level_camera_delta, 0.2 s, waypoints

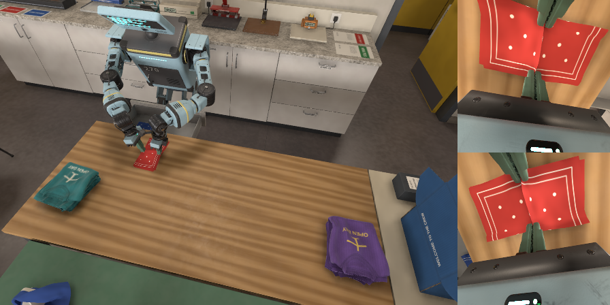R -435 1032 941, 27 96 -6, -19 0 -98, 1. L -340 1032 924, -14 99 3, 20 0 98, 2. Base. Camera 1865, 3 74 67, 100 -4 0

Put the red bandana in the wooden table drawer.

R500459500500500500499 L500459500500500500498 B500500500
